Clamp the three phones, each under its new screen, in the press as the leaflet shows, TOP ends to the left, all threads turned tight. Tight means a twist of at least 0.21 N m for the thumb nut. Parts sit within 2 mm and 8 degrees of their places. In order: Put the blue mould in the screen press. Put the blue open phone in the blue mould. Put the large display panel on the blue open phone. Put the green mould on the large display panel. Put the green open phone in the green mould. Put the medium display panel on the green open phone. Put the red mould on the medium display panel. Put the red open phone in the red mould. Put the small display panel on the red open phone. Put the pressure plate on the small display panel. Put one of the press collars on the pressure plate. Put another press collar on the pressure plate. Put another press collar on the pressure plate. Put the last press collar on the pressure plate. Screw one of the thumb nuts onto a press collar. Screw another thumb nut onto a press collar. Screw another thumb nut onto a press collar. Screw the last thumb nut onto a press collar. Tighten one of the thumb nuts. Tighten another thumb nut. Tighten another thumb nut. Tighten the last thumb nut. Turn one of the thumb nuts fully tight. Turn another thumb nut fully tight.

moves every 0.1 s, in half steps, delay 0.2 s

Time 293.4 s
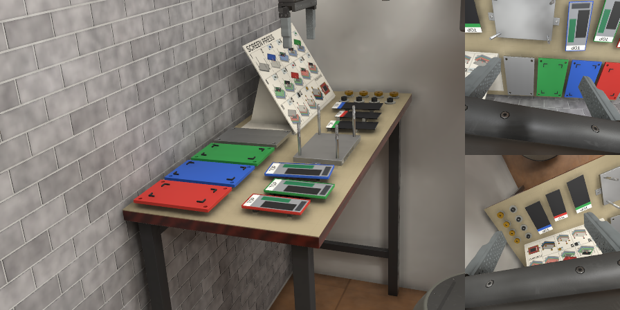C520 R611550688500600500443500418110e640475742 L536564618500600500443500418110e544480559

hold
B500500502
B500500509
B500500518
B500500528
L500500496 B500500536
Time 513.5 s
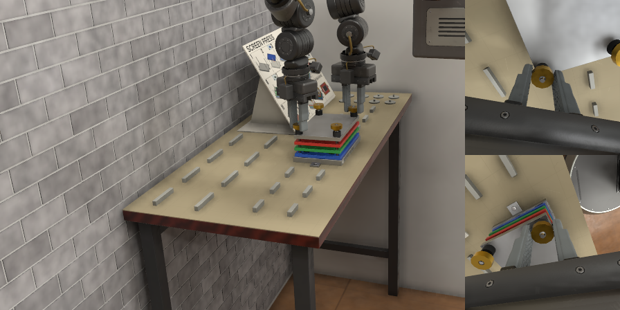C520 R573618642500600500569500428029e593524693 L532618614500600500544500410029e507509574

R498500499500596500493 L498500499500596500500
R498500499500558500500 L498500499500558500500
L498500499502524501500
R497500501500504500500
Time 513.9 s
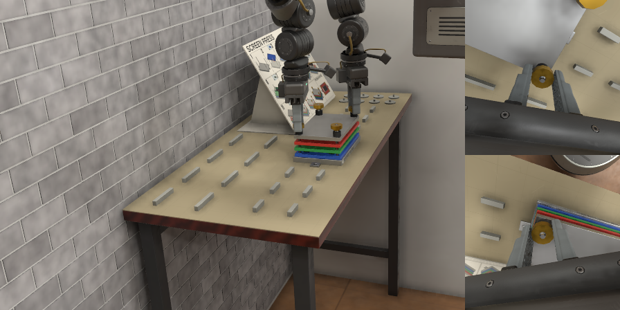C520 R573618642500600500503500400027e593523693 L532618614500600500473500404029e508507575

hold
L498500499500500500500
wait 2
R497500501500500500515 L498500499500500500513
hold
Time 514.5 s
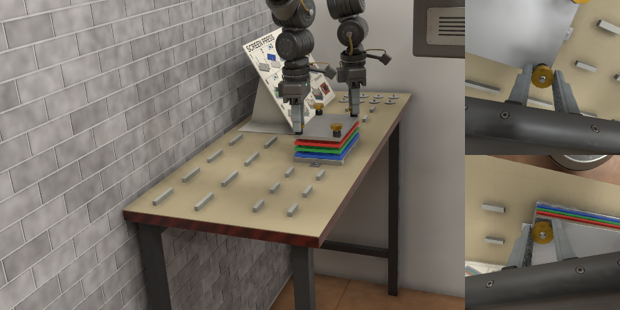C520 R573618642500600500498500400027e593524693 L532618614500600500468500405029e508506575

hold
hold
hold
hold
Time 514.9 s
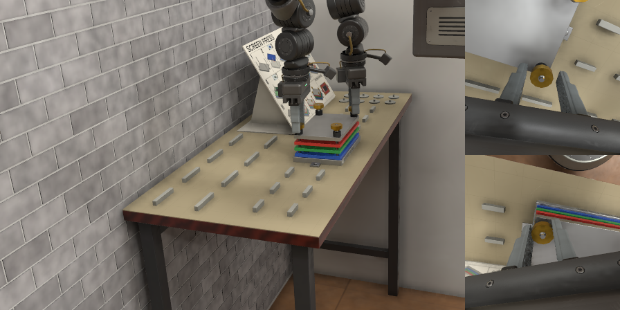C520 R573618642500600500498500400027e593524693 L532618614500600500468500405042e508506575

hold
hold
hold
hold
R500492500500470500500e496482498 L500492500500472500500
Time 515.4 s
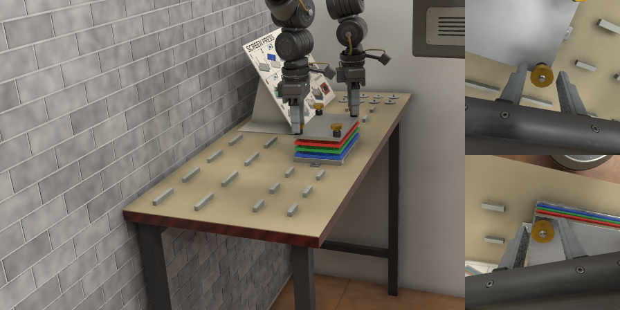C520 R573618642500600500498500400042e593524693 L532618614500600500468500405042e508506575

R500484500500440500500 L500484500500442500500
R501478498500420500500 L500478500500422500500
R501478498500414500500 L501478498500416500500
R500476500500410500500 L501476498500414500500
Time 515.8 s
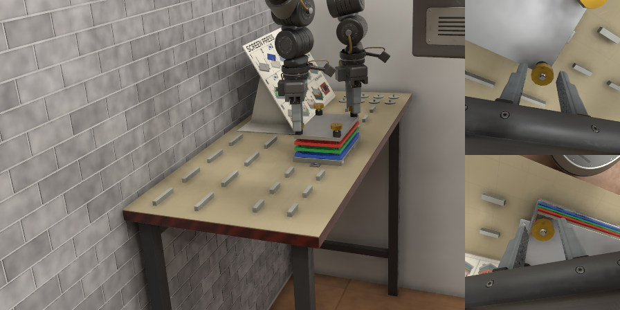C520 R573617642500600500518500402042e592521692 L532617614500600500487500401042e508506574

R500476500500410500500 L500476500500414500500
R500478500500412500500e497468496 L500478500500414500500
R502478501500410500500 L500478500500412500500
R499478502500410500500 L503478499500412500500
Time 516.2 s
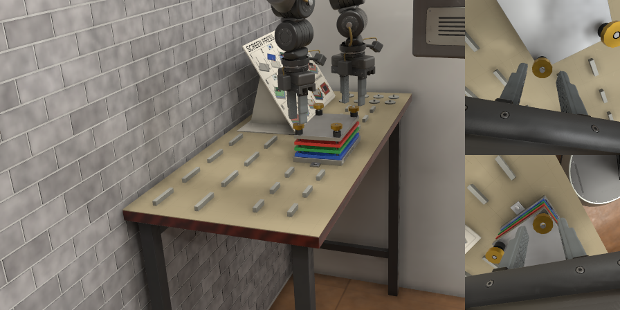C520 R573612642500600500573500431042e592516692 L532612614500600500546500411042e506506572

R496480503500410500500 L505482498500414500500
R488488505500410500500 L512488495500414500500
R483496507500412500500 L517496493500414500500e496508495
R479500509500410500500e497486494 L521500491500412500500e496510498
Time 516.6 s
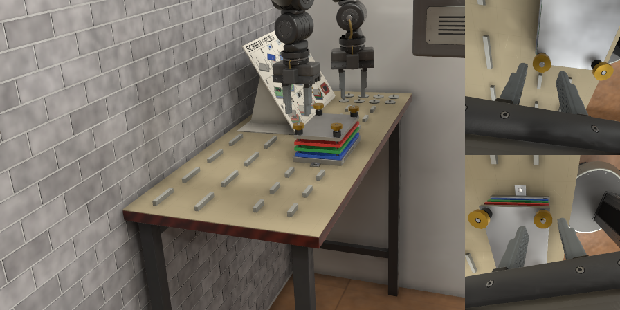C520 R572608642500600500599500489042e592510692 L532607614500600500589500455042e504507570

R479500509500410500500 L521500491500414500500e501512503
R479498509500410500500 L522500489500414500500
R481500510500410500500 L521500491500412500500
R479500509500410500500 L521500491500412500500
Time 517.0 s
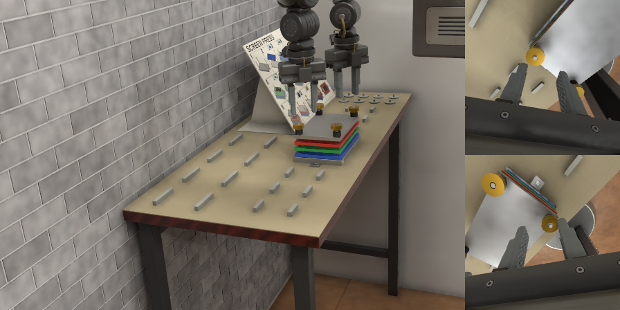C520 R568607644500600500586500551042e592508691 L536607612500600500599500515042e504509569

R478500511499410502500 L521500491500412500500
R479500509499412502500e497484494 L521500491500414500500e503500504
R481500510500412500500 L523500490500414500500e506486510
R479498509500410500500 L523500490500414500500e506490510
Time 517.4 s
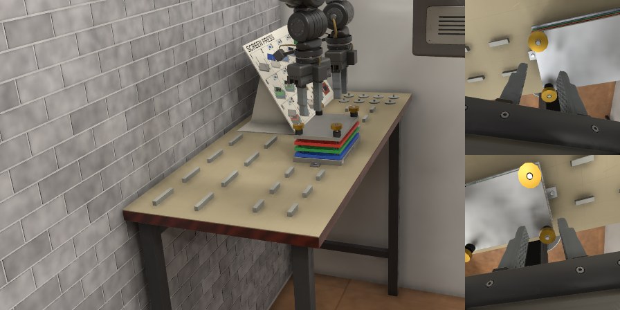C520 R564607646500600500538500593042e591506690 L540607610500600500570500571042e504513569

R479498509500410500500 L521498491500414500500e502498505
R479500509500408500500 L521500491498412499500
R478500511500410500500 L521500491500412500500e503508506
R478500511499410502500 L521500491500412500500e508490511
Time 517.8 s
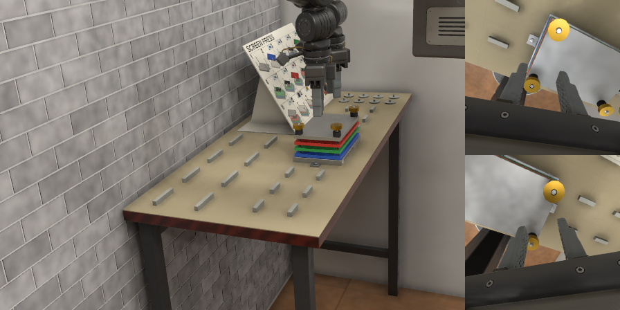C520 R560607648501600500475500597042e590503688 L545607608500600500517500599042e505511571

R479500509499410502500 L522500489500412500500e512484515
R482498509500410500500 L523498492500414500500
R481500510500410500500 L523500490500414500500
R477500508500412500500 L521500491500414500500
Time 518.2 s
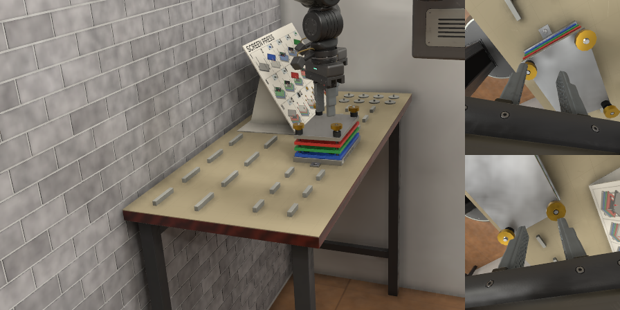C520 R555607650500600500422500562042e589500686 L549607606500600500455500589042e506510573

R479502509500410500500e495498493 L518502491500412500500
R486508506500410500500e496506498 L513508493501412498500
R495514504500410500500 L507516495500414500500
R499518502500418500500 L503518499498420499500
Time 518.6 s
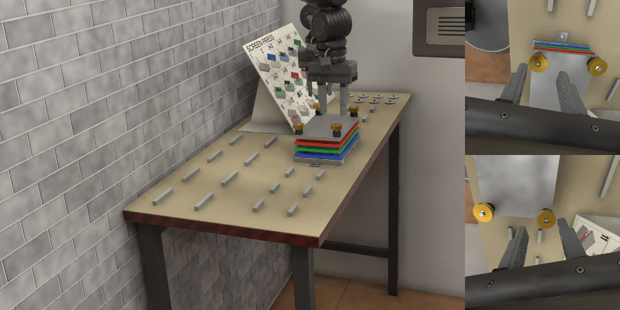C520 R551607652500600500400500503042e587498683 L554607604499600500412499547042e507513575

R499516502500428500500 L502518501500430500500e503516504
R500510500500456500500 L500512500500458500500
hold
L500498500500498500500
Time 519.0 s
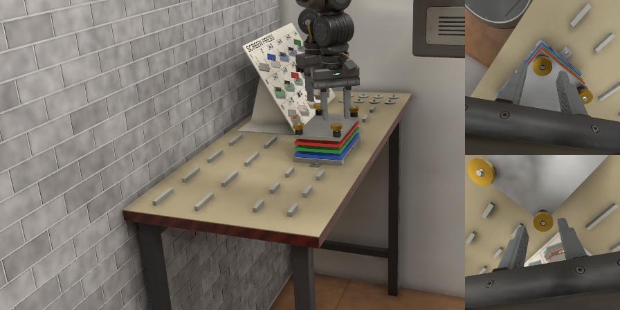C520 R550611653500600500415500447042e585499682 L554610604500600500400500492042e507517575

R500500500500500500500
hold
hold
R501512498 L501512498
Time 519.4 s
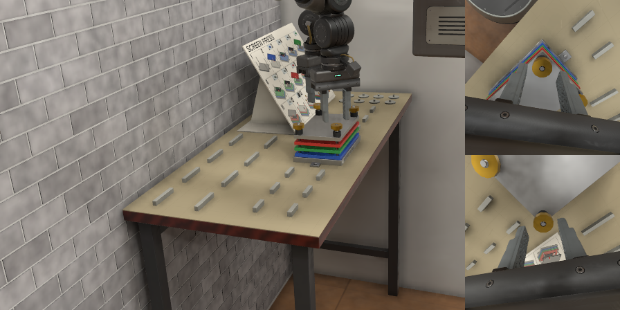C520 R550611653500600500419500441042e585499681 L554611604500600500401499485042e508517575

R501522498499500502500 L504524497501500498500
R501528498 L503528499
R498526499500506500481 L500526500500506500481
R498516499500538500500 L498516499500536500500
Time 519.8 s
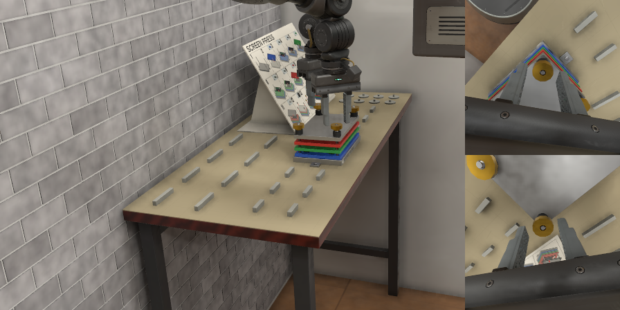C520 R550614653500600500419500441042e585501681 L555614603500600500401500485042e507519575

R500504500500574500500 L500506500500574500500
R500500500500602500500 L500500500500602500500e505486507
R500500500500616500500 L500500500500616500500
R500500500500622500491 L500500500500622500500
